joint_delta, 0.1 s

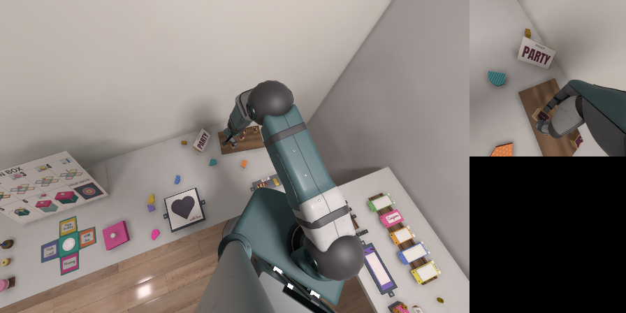R joints -55 66 94 6 -12, 347 422 94, -11 -37 -92, 39 84 -38, 9, tips 15 29 124, 15 62 125, 6 44 66. Torso joints 859. Base. Head 31 69. Camera -12 202 984, 31 18 -93, 51 -86 0

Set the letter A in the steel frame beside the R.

R538465595469646491t501511497i501490497m500500498 B500500500
